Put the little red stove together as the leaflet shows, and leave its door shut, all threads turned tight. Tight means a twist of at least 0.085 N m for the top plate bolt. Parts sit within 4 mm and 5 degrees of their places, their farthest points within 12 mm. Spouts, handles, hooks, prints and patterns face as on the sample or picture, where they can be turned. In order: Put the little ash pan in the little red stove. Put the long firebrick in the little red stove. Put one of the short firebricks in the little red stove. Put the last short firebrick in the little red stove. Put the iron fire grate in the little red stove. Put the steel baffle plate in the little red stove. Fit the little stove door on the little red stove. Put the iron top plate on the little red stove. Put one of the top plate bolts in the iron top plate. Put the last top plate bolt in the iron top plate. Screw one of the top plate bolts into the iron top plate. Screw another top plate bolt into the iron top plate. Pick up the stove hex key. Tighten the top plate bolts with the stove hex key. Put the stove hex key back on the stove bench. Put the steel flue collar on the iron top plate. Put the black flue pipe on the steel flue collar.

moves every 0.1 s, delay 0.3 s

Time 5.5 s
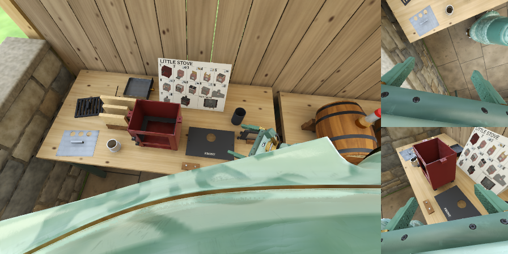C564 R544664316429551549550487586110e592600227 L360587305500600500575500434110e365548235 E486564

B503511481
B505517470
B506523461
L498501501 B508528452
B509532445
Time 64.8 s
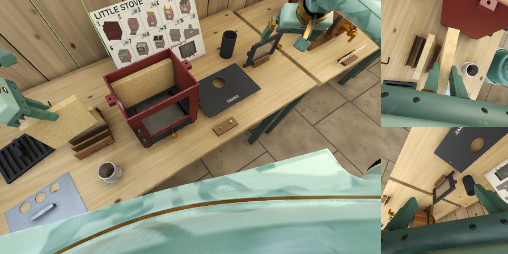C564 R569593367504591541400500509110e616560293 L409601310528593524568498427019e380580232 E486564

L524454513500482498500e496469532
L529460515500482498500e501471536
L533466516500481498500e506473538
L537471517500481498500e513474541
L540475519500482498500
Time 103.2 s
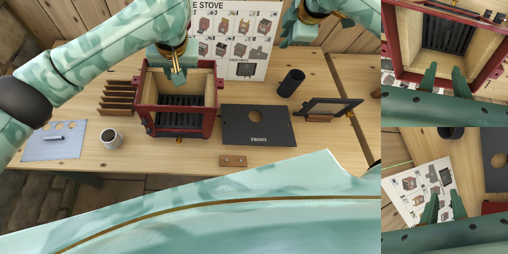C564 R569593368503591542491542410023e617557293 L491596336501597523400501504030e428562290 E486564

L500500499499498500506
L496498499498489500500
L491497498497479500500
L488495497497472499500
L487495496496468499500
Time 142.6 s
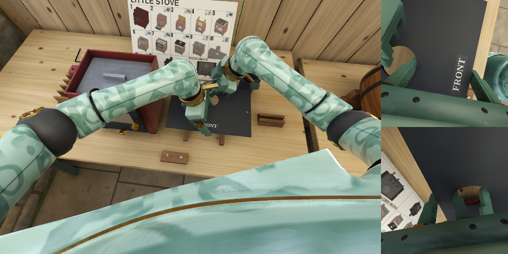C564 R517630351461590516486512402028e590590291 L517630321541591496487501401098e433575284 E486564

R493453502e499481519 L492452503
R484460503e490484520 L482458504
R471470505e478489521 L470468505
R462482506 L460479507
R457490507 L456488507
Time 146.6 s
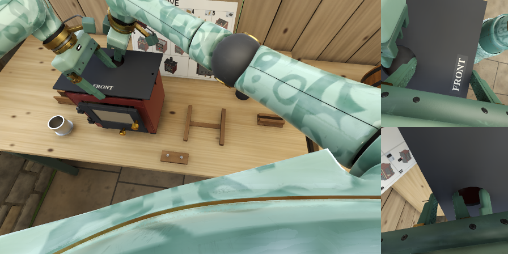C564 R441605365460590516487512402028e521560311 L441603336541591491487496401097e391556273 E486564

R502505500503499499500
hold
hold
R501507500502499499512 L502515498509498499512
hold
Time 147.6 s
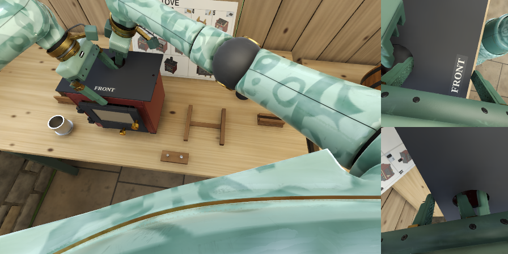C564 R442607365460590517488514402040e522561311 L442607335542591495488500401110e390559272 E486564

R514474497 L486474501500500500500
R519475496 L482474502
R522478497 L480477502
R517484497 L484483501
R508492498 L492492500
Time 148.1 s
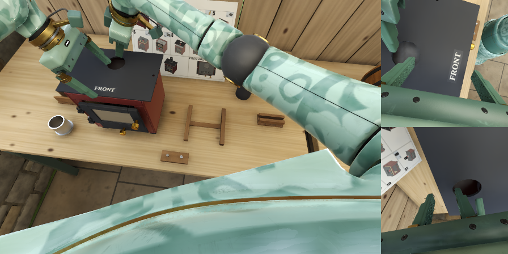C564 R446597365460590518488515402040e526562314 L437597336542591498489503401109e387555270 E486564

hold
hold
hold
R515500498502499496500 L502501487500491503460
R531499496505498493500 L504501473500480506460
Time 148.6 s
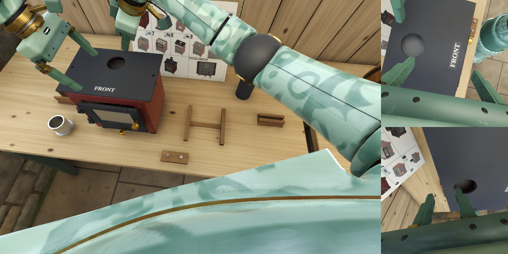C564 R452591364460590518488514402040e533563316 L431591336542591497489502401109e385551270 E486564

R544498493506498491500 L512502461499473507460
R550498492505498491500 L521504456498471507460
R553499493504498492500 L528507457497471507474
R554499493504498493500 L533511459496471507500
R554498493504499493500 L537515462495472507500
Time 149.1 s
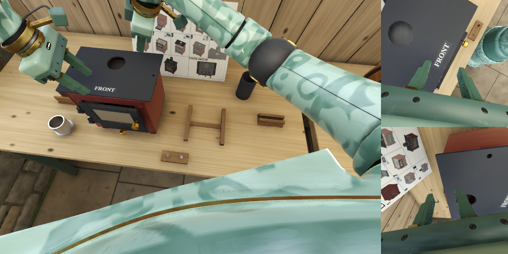C564 R466591362468592524492522403040e541566317 L435592325533594508519502402037e378550261 E486564

R554498492503499493500e543503497 L539519465495474506500
R554498493503498494500e543502495 L539524470495475505500
R553498493503498494500e545499493 L538529474495475505500
R554498492503499494500e545496491 L537534479494475504500
R554497492503499494500e544495488 L535539484494475503500
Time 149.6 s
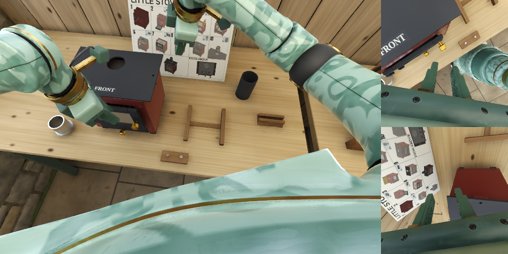C564 R494590359478593530498531405040e564569317 L453600304515598514564501423026e378548263 E486564

R553498493503499494500 L531544490494477502500
R552498493503499494500 L527547495495479502500
R552497493504499494500 L522550500495480502500
R552497492504498494500e541492477 L517550504495481501500
R547498493503498494500e536493477 L513547507496484500500
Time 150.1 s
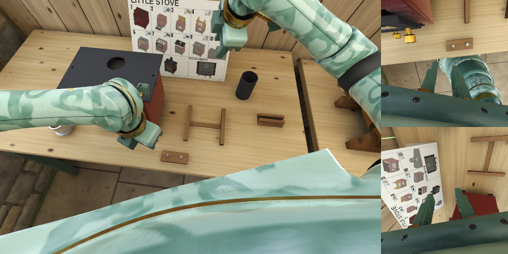C564 R522589356487592536503537407040e588568311 L472622296504600508591500458026e397558278 E486564

R538498494502499495500e528492480 L509540508497487500500
R522498497502500497500 L504524506
L501508502500497499500
R501500499500500499500
hold
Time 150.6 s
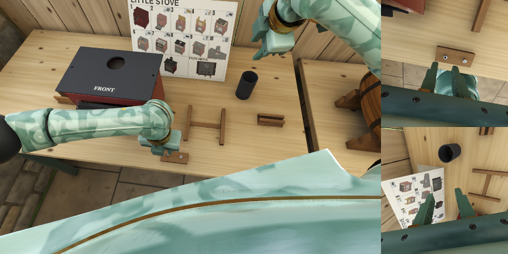C564 R546587352495591542509542410040e608564300 L480645298500600500599500486026e411573279 E486564

R500500500
hold
L500504500
L500512500
L500519499
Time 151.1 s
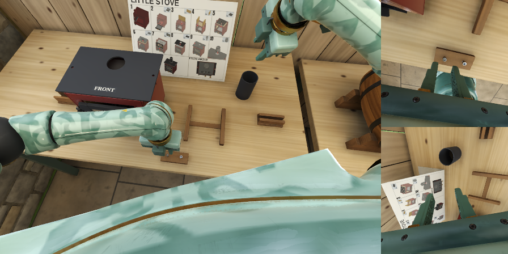C564 R546587352496590542510543410040e610563299 L480646298501600500599499487026e411574278 E486564

L500520499
L500517499
L500512500500500500500
L500509500
L500507500
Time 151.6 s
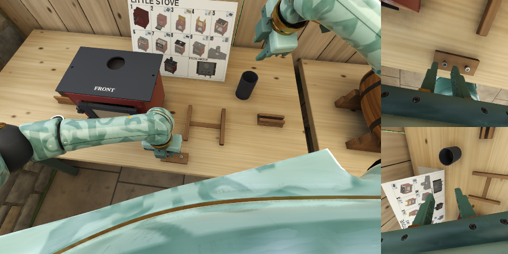C564 R546587352496590542510543410040e610563299 L480654298501600500599499487026e413578276 E486564

L500505500
hold
L500500499
L500500499
hold
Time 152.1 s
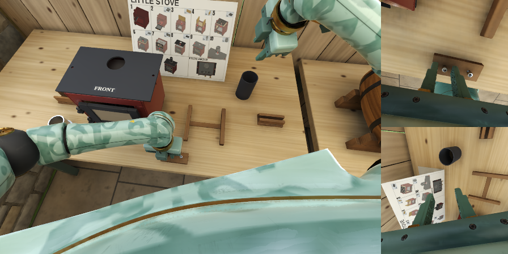C564 R546587352496590542510543410040e610563299 L480658298501600500599499487026e415580275 E486564

hold
L500500500500500500474
hold
hold
hold
L500498500
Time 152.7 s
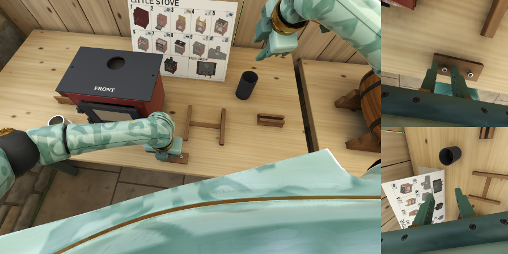C564 R546587352496590542510543410040e610563299 L480659298500600500599500487024e415580275 E486564

L500491500
L500483500
L501472499500497500500
L502462498500494500500
L502454498499492500500
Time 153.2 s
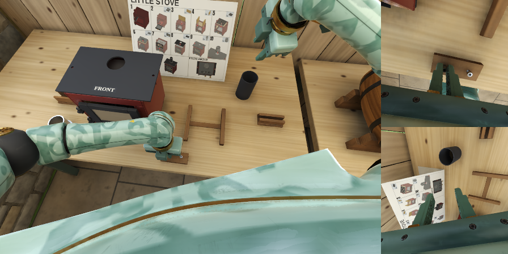C564 R546587352496590542510543410040e610563299 L480657298501600500599499487008e414580275 E486564

L502449499499489500500
L500447500499487500500
L496446502499486501500
L492447506500485501500e491463511
L489448509500484500500e488462507
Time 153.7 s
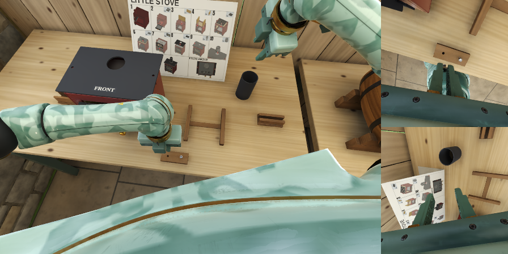C564 R546587352496590542510543410040e610563299 L481636298501600500600499499008e410569281 E486564

L484452512499483500500e485462503
L478453516499482500500e483461499
L474458519500481500500e481465495
L471465522500482500500e482471492
L468471524500482501500e482476490
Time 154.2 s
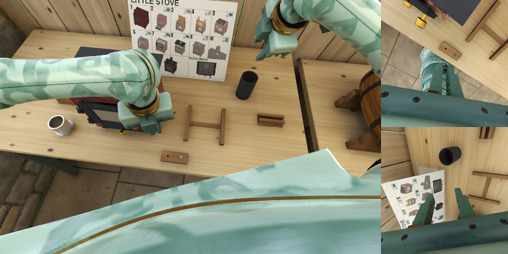C564 R546587352495590542510543410040e610563299 L476609302501600500596499527008e404549285 E486564

L465475526500482501500
L463481528500482500500
L461485530500481500500
L459490530500481500500
L460495530500482500500
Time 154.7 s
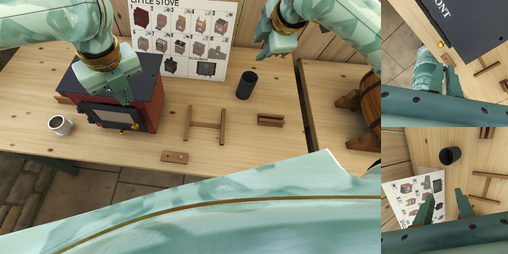C564 R546588352495590542510543410040e610563299 L459591314500600500581500558008e394534281 E486564

L459499530501482501500
L459502530501482501500
L460506530501482501500e500508500
L461509529500482501500
L463513528500482501500
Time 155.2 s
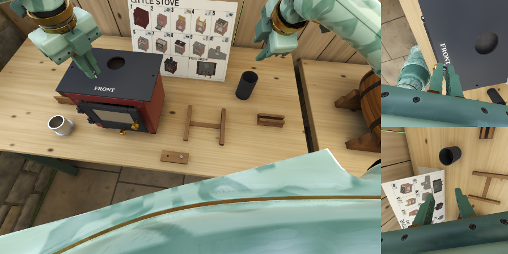C564 R546587352496590542510543410040e610563299 L438586330501600500557500582008e389530276 E486564

L466515527501482501500
L470516523501484501500
L476514518501487500500
L487509510501492500500
hold
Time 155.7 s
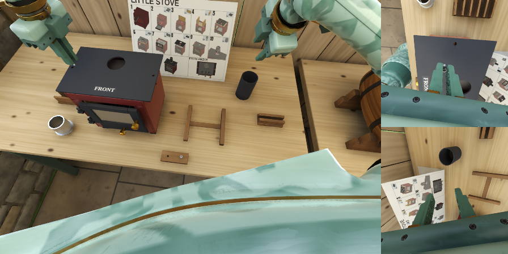C564 R546588352496590542510543410040e610563299 L417592346500600499526501597008e391534278 E486564

L501500500
hold
L500501499
L500505499500500501500
L500509498
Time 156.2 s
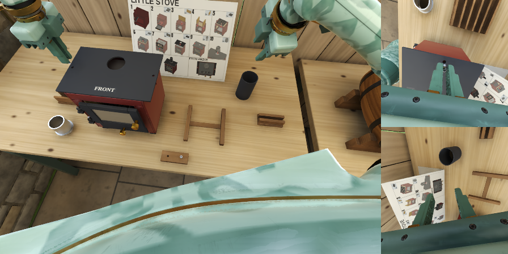C564 R546588352496590542510543410040e610563299 L410596351501600500513500599008e394537280 E486564

L501510499
L500508499
hold
hold
hold
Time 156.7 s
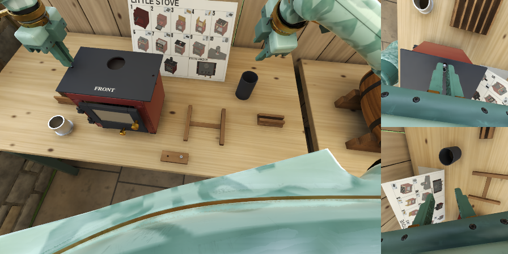C564 R546588352496590542510543410040e610563299 L410599351500600500513500599008e394538280 E486564

L501500499
L501501499
L500503499
L500504500
hold
hold
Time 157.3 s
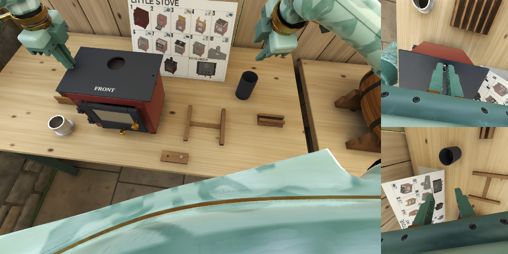C564 R546588352496590542510543410040e610564299 L411600350500600500513500599008e393539280 E486564

L500499500
hold
R500500498500499500486
R497501491498490500500
R494503483497481499500
R490507477496474499500
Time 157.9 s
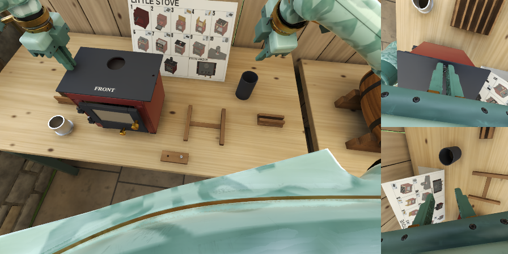C564 R546588352496590542510543410040e610563299 L410602350500600500513500599008e394540280 E486564

R487510473496471499500
R484513470496469498500e501510492
R481516468496469497500e496514495
R478519467496469497500e492516497
R476522466496469497500
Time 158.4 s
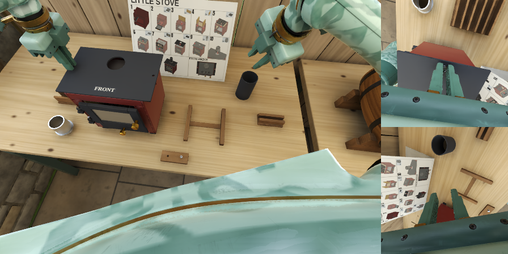C564 R542591343483593534542538417026e613564295 L410602350500600500513500599008e394540280 E486564

R475524466497469496500
R475526467498469496500
R474527467498469496500
R473528468498470496500e474526501
R472529469499469495500e470528499
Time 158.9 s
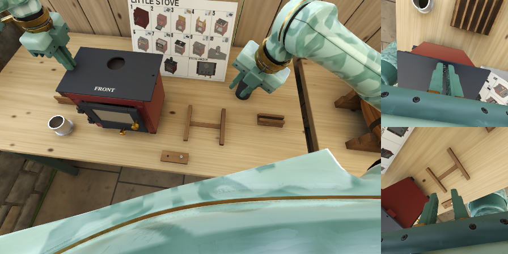C564 R530601326475596515583529452026e608573293 L410602350500600500513500599008e394540280 E486564

R472530470500469495500
R472529472501469496500
R473529475501470496500
R475529478501470496500
R475528480502470496500e468519492
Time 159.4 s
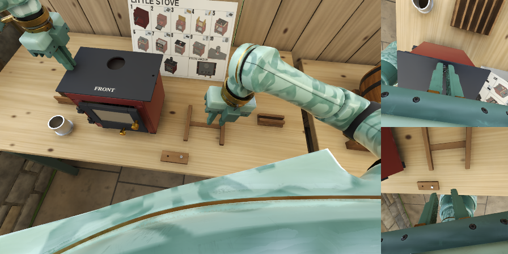C564 R515617309480598499598520507026e594586293 L410602350500600500513500599008e394540280 E486564

R477527483503470496500e469518491
R478525487503469497500e471514492
R480523491503469497500e474510493
R482521494504469497500e477508494
R486518499504470498500e482505497
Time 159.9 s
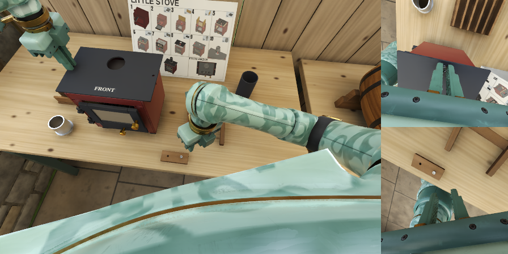C564 R501633297491599493580512559026e576597290 L410601350500600500513500599008e394540280 E486564

R488515504504470499500e486502499
R491511507504472499500e490500501
R494508508504476500500
R497504505502486500500
hold
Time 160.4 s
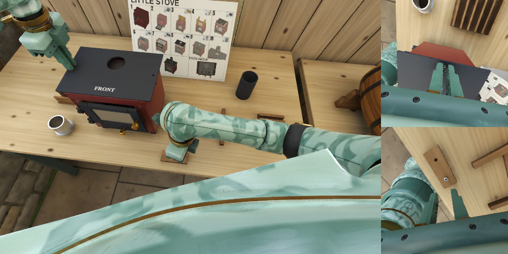C564 R492644295499600497535503594026e565600288 L410601350500600500513500599008e394540280 E486564

hold
hold
hold
R500508499
R500517499
R501521499
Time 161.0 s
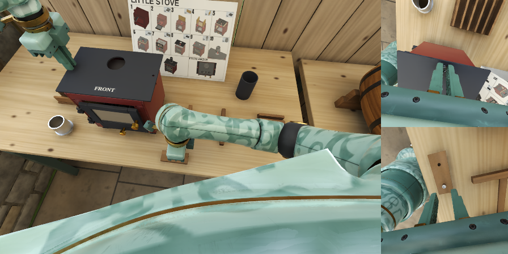C564 R491646297500600500513500599026e563600289 L410601350500600500513500599008e394540280 E486564

R501520499501501501500
R501515499
R500510500
R500507500
R500506500
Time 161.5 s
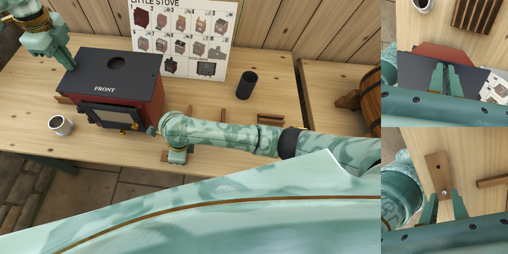C564 R491655297500600500514500599026e563601286 L410601350500600500513500599008e394540280 E486564

R500504500
hold
hold
R500500500500500500474
hold
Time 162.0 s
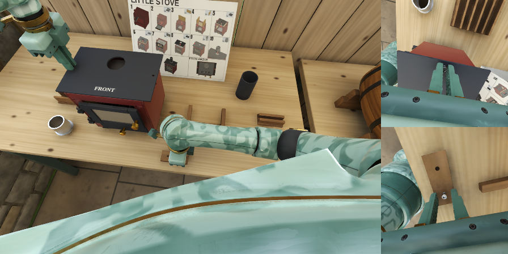C564 R491659297500600501514499599026e563602285 L410601350500600500513500599008e394540280 E486564

hold
hold
R501498500
R501492500
R500483500
R498472503499499500500
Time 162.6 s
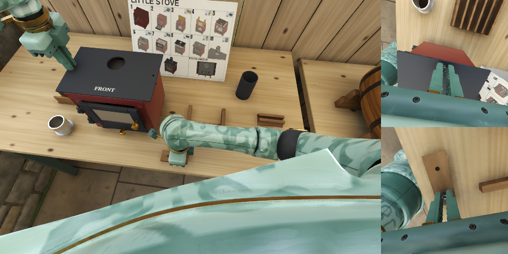C564 R491659297500600501514499599009e563602285 L410601350500600500513500599008e394540280 E486564

R497462507e494494512
R496455511
R494451514
R493449516
R492449518
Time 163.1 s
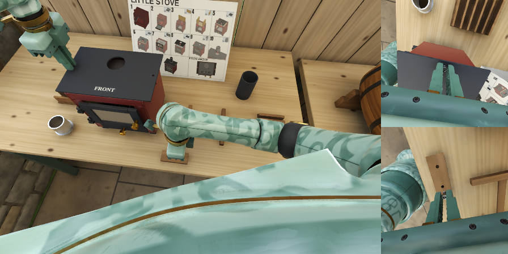C564 R490644299499600500513500599009e563600289 L410601350500600500513500599008e394540280 E486564

R491450520e488457542
R491451522e489453539
R490453525e488456531
R488455529e486461524
R486458533e483465518
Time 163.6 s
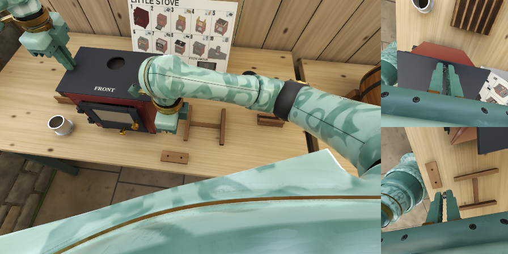C564 R486617309499600500512500599009e557584307 L410601350500600500513500599008e394540280 E486564

R484463536e483464515
R482472541e481469510
R481481545
R483496541
R487508532
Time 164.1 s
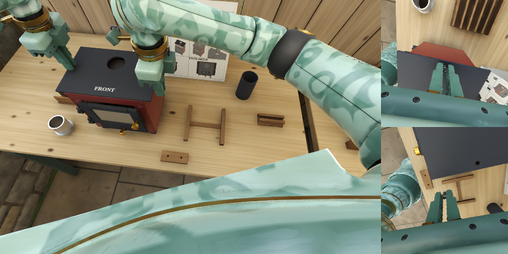C564 R478596326500600499512501599009e550563320 L410602350500600500513500599008e394540280 E486564

R493510518
hold
hold
hold
hold
